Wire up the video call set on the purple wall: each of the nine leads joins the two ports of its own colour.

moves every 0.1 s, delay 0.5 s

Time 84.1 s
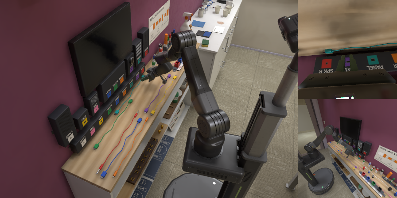C542 R488768597433567531458499409013e544652525

R500498497
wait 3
R496504502501500500487
R492509504
R489513506
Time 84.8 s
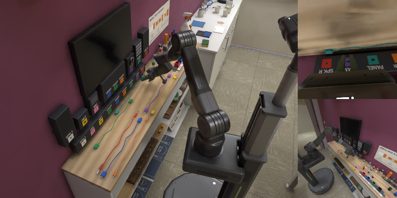C542 R488767597433567531458500409013e544652525

R488512506
R490510505
R492508503500501500500
R493506502
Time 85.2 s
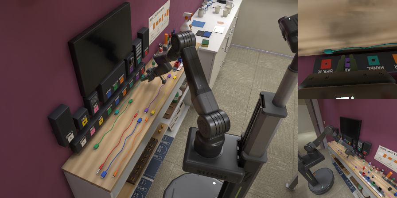C542 R487769598433567532458500409013e543653525

R494505502
R491508503
R489510505
R489511505
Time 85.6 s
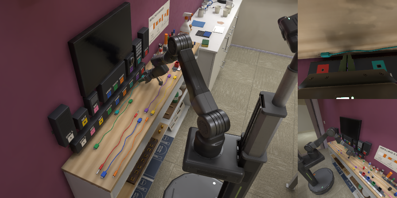C542 R482774601433567532458500409000e540658528

hold
hold
R490511504
R493511503498500496500
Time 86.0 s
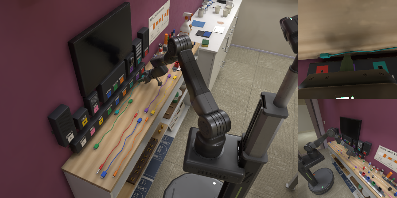C542 R482775601432566532457500410000e539660529

R496512501497500493500
R504506497496500490500
R513502492495501489500
R517502490494501488500
R519502490494500488500
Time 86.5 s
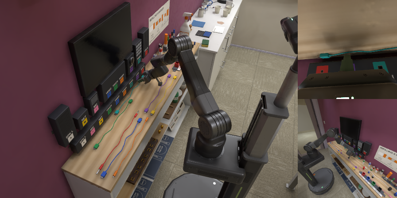C542 R482775601432566532457500409000e539661529

R519502491494500487500
R519501491495500487500
R517501492496500489500
R513499493496500492500
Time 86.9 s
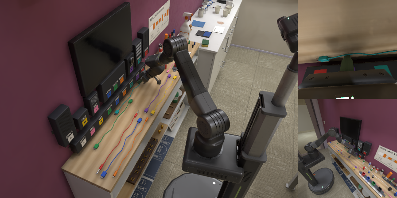C542 R482778601442577527458500409000e534660527

R507491496
R503481499499502498532
R501479502500507499500
R502483504500512500500
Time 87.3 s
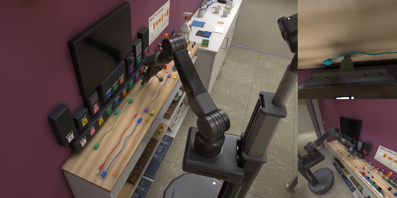C542 R488778598457588521458501409000e533658524

R504490506500516501500
R505494507499518501500
R505496506499518501500
R504496506500518501500
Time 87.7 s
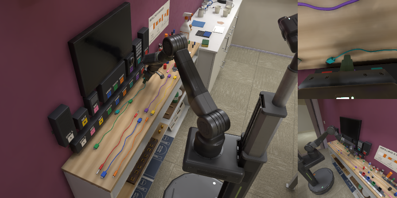C542 R491773597462591519455500411000e533655522

R505496506500519501500
R505496506500519501500
R505496506500518501500
R505497506500518501500
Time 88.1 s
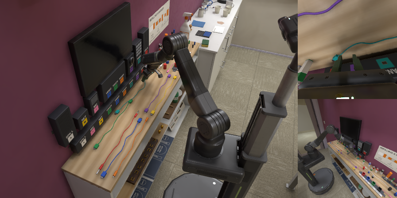C542 R492770600467591526436499424032e533653520

R505497507500518501500
R506497506499518501500
R506496506499519501500
R505496506500519501500
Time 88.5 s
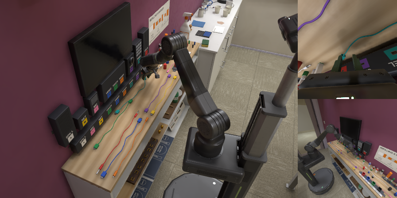C542 R494768603474590534417497444032e531652518

R505496505501518501500
R506496505500518501500
R506496505500519501500
R505496506500518501500
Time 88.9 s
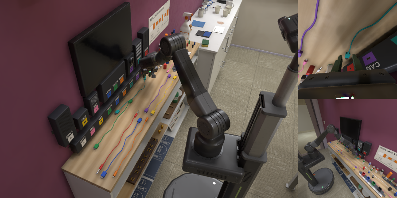C542 R496768606483591539405496468032e530653518

R505497505500517501500
R506497504501517501500
R504497503501514501500
R503497502500509500500
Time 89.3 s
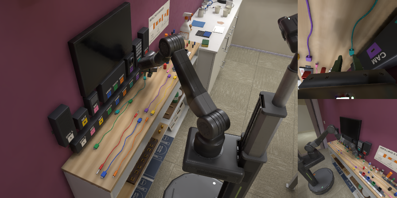C542 R498766609493590542400494495032e529654518

R502498501500504500500
hold
hold
R501499498500500500503
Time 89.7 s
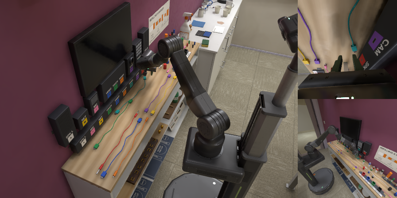C542 R500765611503590543402493520032e527656519

hold
R501499499
R500499500500497500500
R499500500500493501500
R497500501501489501500
R496500501501485501500
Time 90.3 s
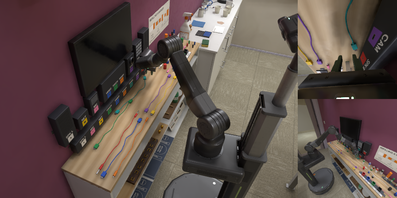C542 R501765612505590543404493526032e527657519

R495500501500483501500
R495500501500483502500
R495500501500482502500
R495500501500482502500
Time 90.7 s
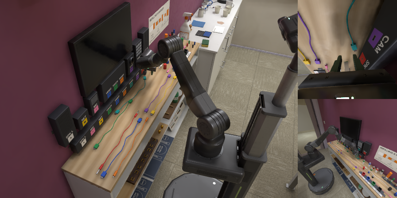C542 R500765612501590543402492519035e527656519

R495500501500482501500
R495501501499482501500
R496501500499482501500
R496501500499482501500
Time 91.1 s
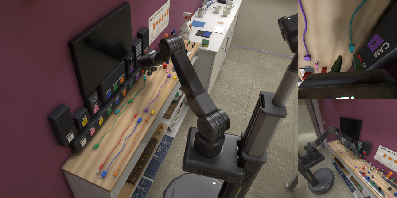C542 R498766613489590542401490495035e529656520

R496501500500482501500
R495501500500482502500
R497503500499485501500
R498506499499489501500
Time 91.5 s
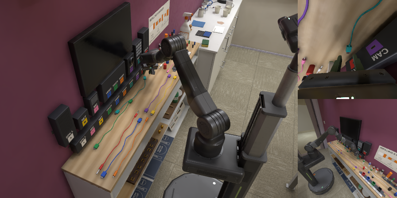C542 R495767614477590537406488469035e531657522

R499512499500494500500
R500516499500498500500
R500517499500499500500
R501515499
